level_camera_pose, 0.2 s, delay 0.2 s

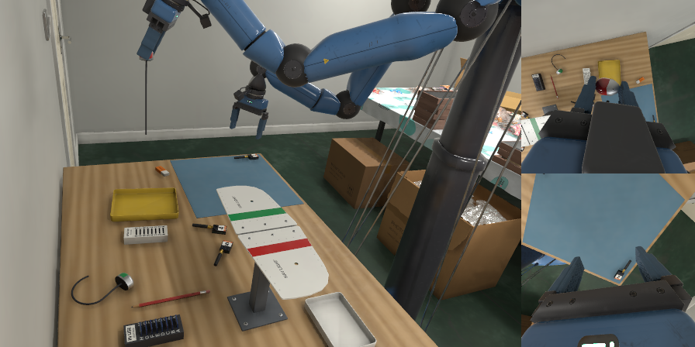R 8 495 1269, -12 99 -5, -90 -9 43, 94. L -250 199 957, -43 90 -1, -1 0 100, 44. Base. Camera 676, 6 46 89, 99 -12 0
R502624567488599495410491543094 L437550489457590499499500600044 B500500500

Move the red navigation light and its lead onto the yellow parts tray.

R502624567488599496410491543094 L438550489457590499499500600034 B530479477
